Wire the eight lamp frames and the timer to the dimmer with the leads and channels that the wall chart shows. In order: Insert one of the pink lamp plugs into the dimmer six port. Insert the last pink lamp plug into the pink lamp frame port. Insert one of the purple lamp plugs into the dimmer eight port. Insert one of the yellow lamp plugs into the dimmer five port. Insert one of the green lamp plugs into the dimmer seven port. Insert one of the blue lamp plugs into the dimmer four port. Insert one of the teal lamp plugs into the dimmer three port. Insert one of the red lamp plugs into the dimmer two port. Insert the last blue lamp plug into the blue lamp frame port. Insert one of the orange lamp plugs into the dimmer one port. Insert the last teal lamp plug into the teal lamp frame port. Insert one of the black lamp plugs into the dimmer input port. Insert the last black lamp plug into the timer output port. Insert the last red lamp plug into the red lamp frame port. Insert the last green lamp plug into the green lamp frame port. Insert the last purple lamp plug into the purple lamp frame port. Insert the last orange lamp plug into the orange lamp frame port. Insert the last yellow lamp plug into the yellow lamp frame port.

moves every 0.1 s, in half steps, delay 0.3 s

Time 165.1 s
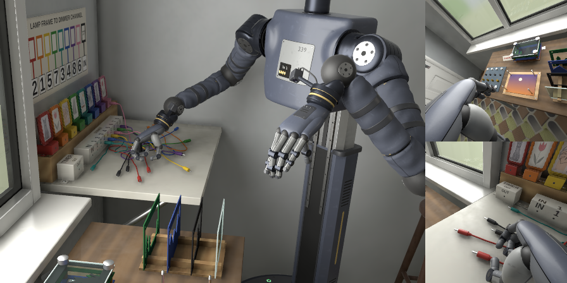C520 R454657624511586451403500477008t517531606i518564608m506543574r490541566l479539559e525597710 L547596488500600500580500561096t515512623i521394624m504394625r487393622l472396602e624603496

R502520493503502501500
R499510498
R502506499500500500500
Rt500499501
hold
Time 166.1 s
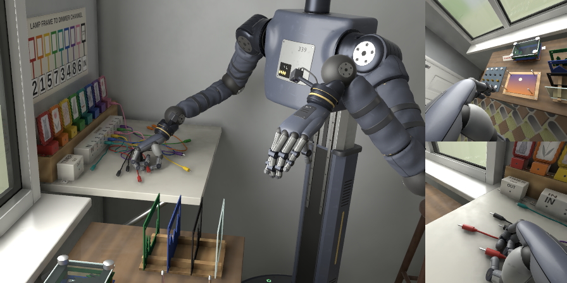C520 R454663620510587451402499478004t518533606i518561608m506543574r490541566l479539559e527602706 L547596488500600500580500561096t515512623i521394624m504394625r487393622l472396602e624603496

Rt499498499i500499499
Rt499502498i500496497m500500499r500500499l500500499
Rt500505497i501493496m500500497r500500497l500500497
Rt500506498
Rm500500497r500500497l501501498
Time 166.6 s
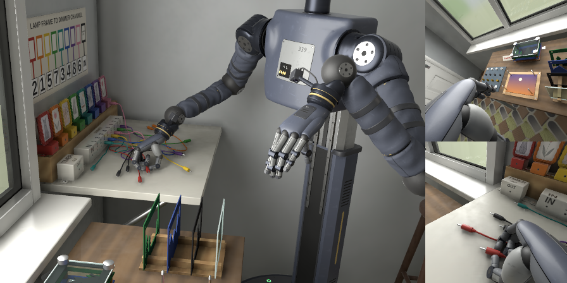C520 R454663620510587451402499478002t518534605i519558607m506544574r490541566l479539559e527602706 L547596488500600500580500561096t515512623i521394624m504394625r487393622l472396602e624603496

Rm500500497r500500497l501501498
Rm500500497l501501498
Rt500505498i501493498m500500497r500500497l500500498
Rt500507497i501492497m500500497l500500498
R503496501t501508497i502491496m500500497r500501497l500500498
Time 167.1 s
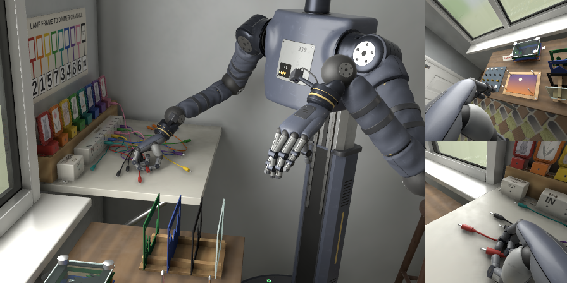C520 R455663620510587451402499478000t518536605i519557607m506544569r490541561l479541555e527602706 L547596488500600500580500561096t515512623i521394624m504394625r487393622l472396602e624603496

R501484504501502497500t501508496m500500497l500501498
R495462510499512498500t501507497i501492496r500501498
R487446518500526500500t500505498i499495498m500501498r500501498l500501499
R478440527501544502500t500504498
R472440538503558501500t500505497i501494497r500501499
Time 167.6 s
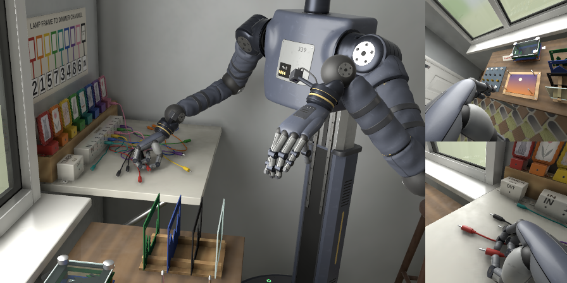C520 R454659621509587451402500482000t518535606i520557608m506544564r490542557l478541552e529602707 L546596488500600500580500561096t515512623i521394624m504394625r487393622l472396602e624603496

R469444544502566499500t501506497e550560430
R468452544500570500500t501508497i501493496e530558420
R466466541500570500500t501509496i502492495
R467476538502570499500i502491495
R467482538502570499500
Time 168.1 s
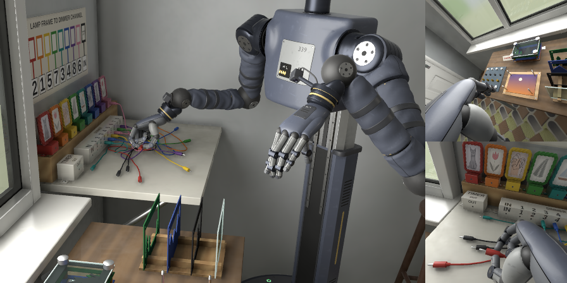C520 R446644631483587454406500534000t517535606i518556608m506545563r490543556l478542551e543616692 L547596488500600500580500561096t515512623i521394624m504394625r487393622l472396602e624603496

R468486535502570499500e468538409
R468488535502570499500e444522438
R467488536502570499500e433514442
R465490537502570499500e432512432
R466496534502566499500e432506427
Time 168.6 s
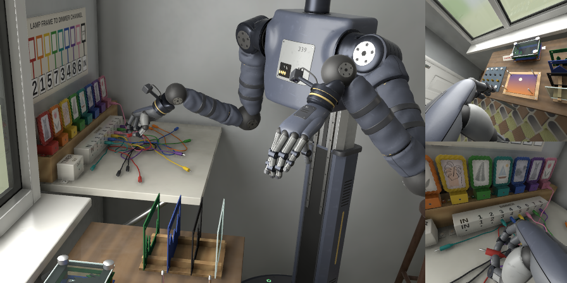C520 R437639642459587474446500584000t517535606i519556608m506545563r490543556l478542551e537627669 L547596488500600500580500561096t515512623i521394624m504394625r487393622l472396602e624603496

R465520532502558499500e446502441
R465548532500548500500e460498455
R466572530500534500500t501508496i501492496e474498471
R467580525500522500500i501492495e476496492
R468566516500512500500t501509495i501491495e475494503
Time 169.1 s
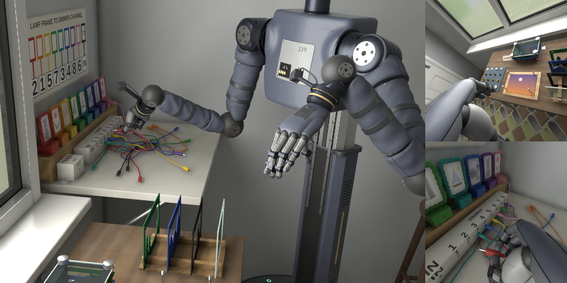C520 R427643653452588500500500600000t517535606i519556608m506545563r490543556l478542551e522629653 L547596488500600500580500561096t515512623i521394624m504394625r487393622l472396602e624603496

R469544509e475494501
R478524504500502500500
R486510503
Rt501508496i501492496
Rt501505498i501495498
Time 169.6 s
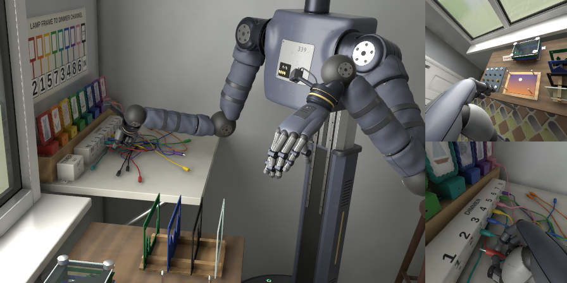C520 R419658657452588506511500599000t517535606i518556608m506545563r490543556l478542551e516627651 L547596488500600500580500561096t515512623i521394624m504394625r487393622l472396602e624603496

Rt501504498i501496498
hold
R499500498
R496500500501502502500r499500501
R491500499501506504500
